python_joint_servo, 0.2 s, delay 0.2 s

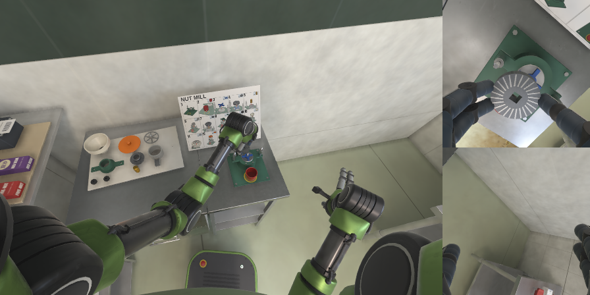R joints 29 -21 141 0 -108 0, 388 -392 246, 69 -38 -62, 55 -30 78, 126, tips 0 -75 146, 12 74 147, -12 74 147. L joints -28 24 82 9 -67 165, 598 -70 169, 0 3 -100, 74 -67 -2, 48, tips 0 33 145, 12 -33 147, -12 -31 146. Torso joints 825. Base. Camera 104 3 918, 54 4 -84, 7 -100 0
right.servo_j([0.509, -0.359, 2.455, 0.000, -1.893, -0.007])
right.gripper.move(0.126)
right.move_thumb(0.000, -0.075, 0.146)
right.move_index(0.012, 0.074, 0.147)
right.move_middle(-0.012, 0.074, 0.147)
left.servo_j([-0.491, 0.415, 1.428, 0.153, -1.175, 2.874])
left.gripper.move(0.048)
left.move_thumb(0.000, 0.033, 0.145)
left.move_index(0.012, -0.033, 0.147)
left.move_middle(-0.012, -0.031, 0.146)
torso.move(0.825)
base.move(0.000, 0.000, 0.000)

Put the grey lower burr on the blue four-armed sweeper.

right.servo_j([0.510, -0.360, 2.456, 0.001, -1.893, -0.008])
left.servo_j([-0.525, 0.470, 1.219, 0.132, -1.012, 2.892])
left.gripper.move(0.034)
left.move_thumb(0.000, 0.023, 0.143)
left.move_index(0.012, -0.024, 0.146)
left.move_middle(-0.012, -0.024, 0.145)
